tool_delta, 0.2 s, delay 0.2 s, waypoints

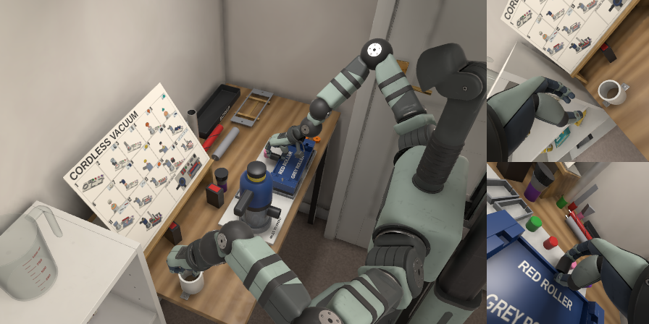R 111 1036 1045, -4 100 4, -91 -6 42, 23, tips 12 20 104, 18 57 105, 6 54 104, -9 36 47. L -139 891 514, 1 100 0, 91 -1 -41, 26, tips 13 -20 105, 20 -58 106, 6 -58 105, -9 -34 55. Base. Camera 1092, 0 71 70, 100 0 0

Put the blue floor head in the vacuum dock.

R503498507500499500486t503530489i500485495m499491497r500501500 L499500500500500500499t500500500i500500500m500500500r500500500 B500500500
